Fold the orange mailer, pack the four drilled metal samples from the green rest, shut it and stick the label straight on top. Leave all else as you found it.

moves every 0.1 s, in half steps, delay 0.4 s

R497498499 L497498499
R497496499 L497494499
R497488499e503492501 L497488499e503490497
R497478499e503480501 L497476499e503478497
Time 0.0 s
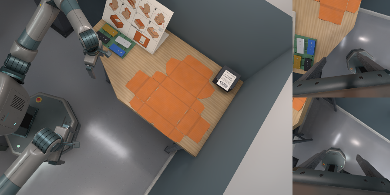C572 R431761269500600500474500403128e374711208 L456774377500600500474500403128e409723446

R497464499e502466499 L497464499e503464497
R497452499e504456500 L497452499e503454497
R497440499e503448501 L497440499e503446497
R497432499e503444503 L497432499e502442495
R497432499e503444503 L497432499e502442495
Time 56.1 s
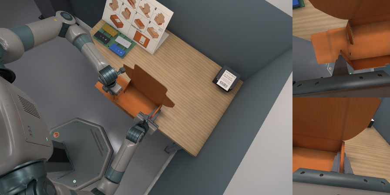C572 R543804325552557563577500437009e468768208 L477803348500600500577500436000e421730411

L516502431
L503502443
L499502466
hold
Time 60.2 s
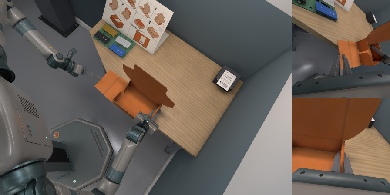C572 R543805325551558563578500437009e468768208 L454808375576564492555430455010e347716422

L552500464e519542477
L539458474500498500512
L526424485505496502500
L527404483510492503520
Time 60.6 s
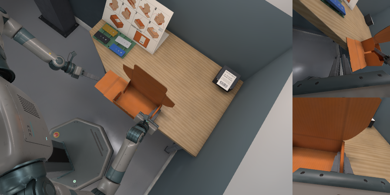C572 R543805325551558563578500437009e468768208 L455818374580558489550424459010e342725413

L534404478517486504500
L542408470526482505518
L550414463531480507500e558552483
L563422453535480506509e576588459
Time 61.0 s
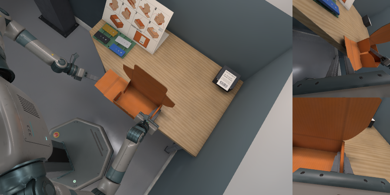C572 R543805325551558563578499437009e469768208 L460811371581558491550424459036e344728412

L565434452535480506500e586602442
L566444454533482506503e594606428
L568454455529484503500e598602422
L573464458525486503500
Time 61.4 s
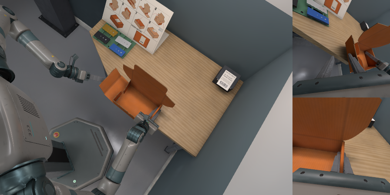C572 R543805325551558563578499437009e469768208 L466796366580560507556430455067e350729414

L580480464520488501500
L586496472514490498500
L588514484511492496500e575542446
L587528497509494494500e566528461
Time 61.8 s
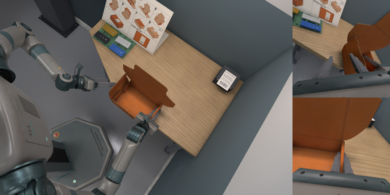C572 R543805325551558563578500437009e469768208 L477787358577558527563441449070e368749401

L571528506507496495500
L546522507
hold
hold
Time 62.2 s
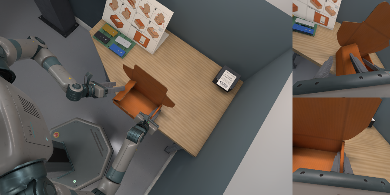C572 R543805325551558563578500437009e469768208 L489786354576555535564444448070e378756392

hold
L519516505516498519500
L535528507534498536497
L542536509546496546500e612516453
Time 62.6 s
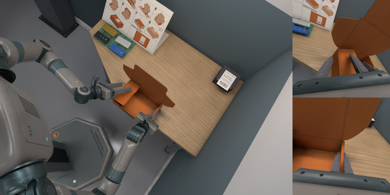C572 R543805325551558563578499437009e468768208 L496789354577553537564444448070e384759389

L538540513548496545494e606510453
R500542500502502499500 L524540516543496539500e582506463
L512540519534498532490
L503540518526498526500
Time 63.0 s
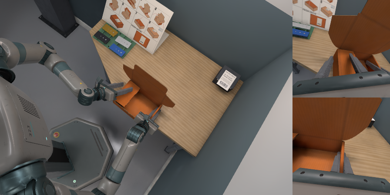C572 R543805325551558563578499437009e469768208 L500792355569557545571461441067e394760384

L500538517520500522490
L496530517514500518488
L493524514510500513490
L493516514506500509487
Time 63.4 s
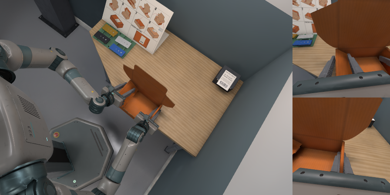C572 R544805325552558563578499437009e468768209 L502798357557557559577488437051e405761379

L492510512501500504482
L493506509
L495506509500500504490
L497504508500498506490
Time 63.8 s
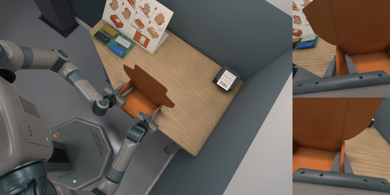C572 R544805325552558562577499436009e468768209 L501802360552557564577499437027e407762378

L498504505500498506490
L498502505500498506490
L500504504502500506491
L500504504502500506492
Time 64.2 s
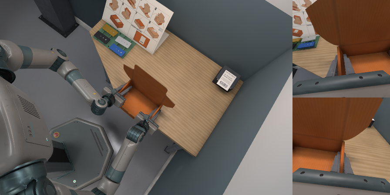C572 R544805325552558562577499436009e468768209 L500801360554556563577498436020e405761379

L503506501501500504494
R499542503 L504506500499500503495
hold
hold
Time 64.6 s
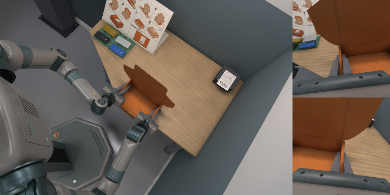C572 R544805325552558562577499436009e468768209 L499801361553557563577499437010e405761379

hold
L506516500
L504528500e501502497
L504538500e500502496
L504550500
L504560500498500501500
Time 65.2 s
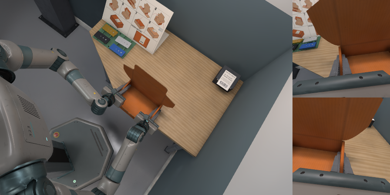C572 R544805325552558562577499436009e468768209 L499801361552557564577500437009e405761379

L504566500
L504562500
hold
hold
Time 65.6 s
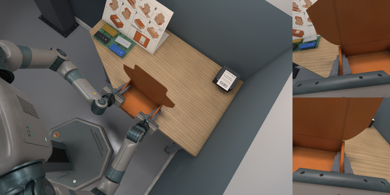C572 R544805325552558562577499437009e468768209 L499802361552557564577500437009e406761379

hold
hold
hold
R499526503 L505526502
